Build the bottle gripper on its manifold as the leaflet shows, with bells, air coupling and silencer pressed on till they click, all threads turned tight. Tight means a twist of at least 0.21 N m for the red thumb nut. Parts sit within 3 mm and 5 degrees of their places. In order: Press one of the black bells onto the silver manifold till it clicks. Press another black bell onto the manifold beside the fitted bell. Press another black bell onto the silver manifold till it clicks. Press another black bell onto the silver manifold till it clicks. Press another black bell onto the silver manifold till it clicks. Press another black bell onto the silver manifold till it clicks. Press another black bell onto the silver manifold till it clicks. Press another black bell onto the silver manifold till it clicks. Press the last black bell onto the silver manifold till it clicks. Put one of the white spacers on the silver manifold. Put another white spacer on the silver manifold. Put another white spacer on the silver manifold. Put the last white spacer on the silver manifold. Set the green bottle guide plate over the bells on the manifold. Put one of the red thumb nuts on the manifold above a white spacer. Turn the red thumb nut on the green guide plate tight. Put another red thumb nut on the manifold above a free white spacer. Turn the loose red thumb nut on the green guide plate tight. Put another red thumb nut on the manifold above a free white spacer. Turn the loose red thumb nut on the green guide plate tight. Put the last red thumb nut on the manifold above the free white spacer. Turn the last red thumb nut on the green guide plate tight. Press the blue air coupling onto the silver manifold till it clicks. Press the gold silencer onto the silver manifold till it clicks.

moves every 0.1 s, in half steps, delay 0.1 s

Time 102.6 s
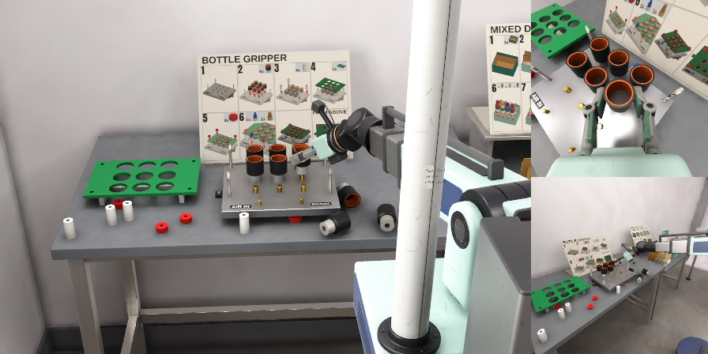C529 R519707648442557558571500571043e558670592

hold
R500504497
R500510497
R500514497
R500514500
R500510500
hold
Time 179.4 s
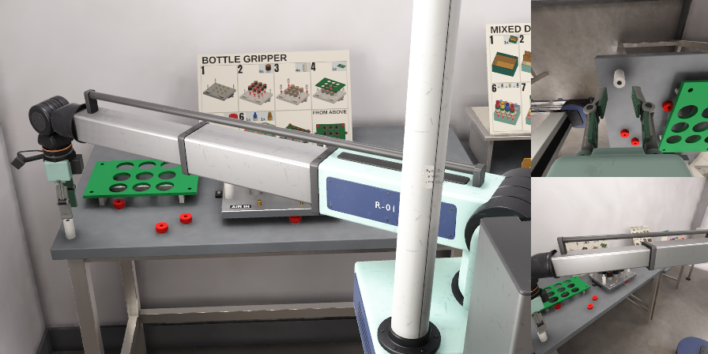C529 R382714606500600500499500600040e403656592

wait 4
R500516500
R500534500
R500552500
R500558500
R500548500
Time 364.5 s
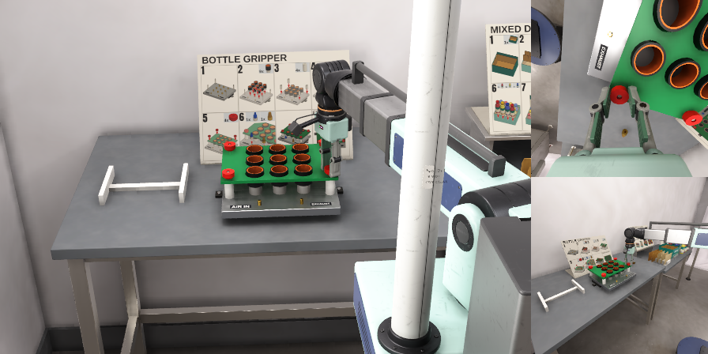C529 R534706630500600500469500595028e542649606

R500500500500640500500
R500500500500640500500
R500500500500640500500
R500500500500642500500
R500500500500642500500
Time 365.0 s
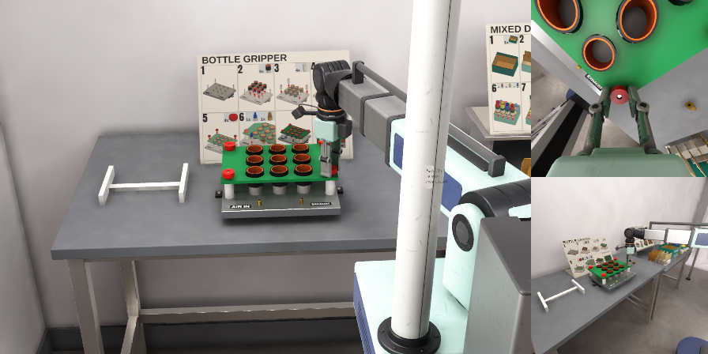C529 R534706630500600500566500575028e542649606

R500500500500640500500
R500500500500640500500
R500500500500640500500
R500500500500640500500
R500500500500640500500
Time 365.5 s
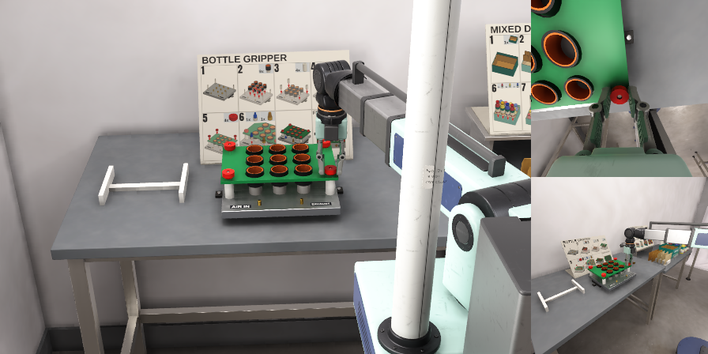C529 R534706630500600500598500480028e542649606

R500500500500640500500
R500500500500640500500
R500500500500640500500
R500500500500642500500
R500500500500642500500
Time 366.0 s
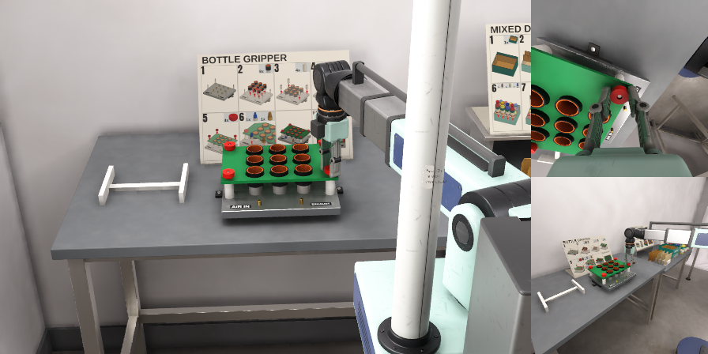C529 R534706630500600500532500405028e542649606

R500500500500640500500
R500500500500640500500
R500500500500640500500
R500500500500634500500
R500500500500594500500
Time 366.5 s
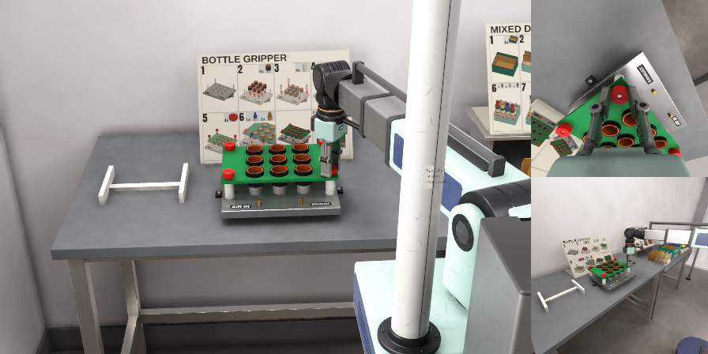C529 R534706630500600500434500425028e542649606

R500500500500550500500
hold
hold
hold
R500500500500500500510
R500500500500500500509
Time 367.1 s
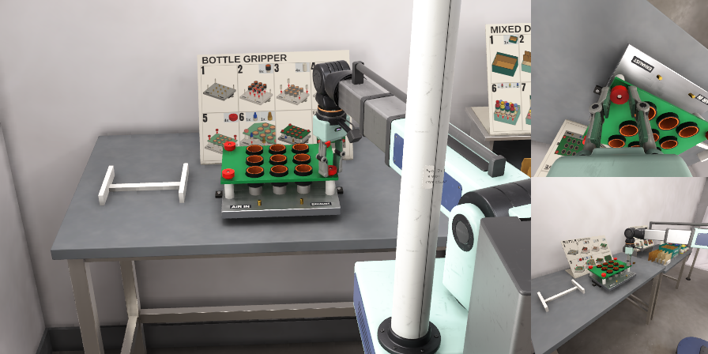C529 R534706630500600500414500449028e542649606

hold
hold
R500500500500492500500
R500500500500456500500
R500500500500416500500
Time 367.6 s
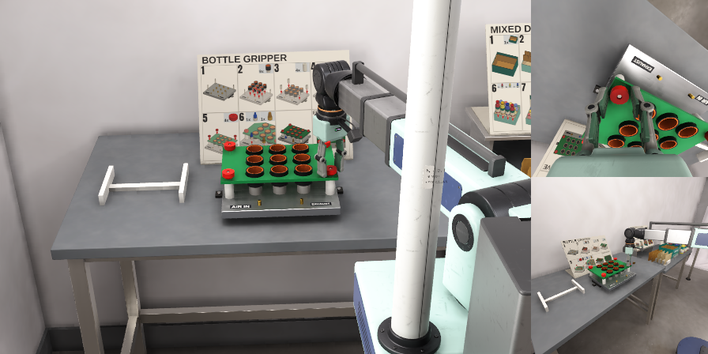C529 R534706630500600500416500446037e542649606

R500500500500386500500
R500500500500376500500
R500500500500372500500
R500500500500372500500
R500500500500372500500
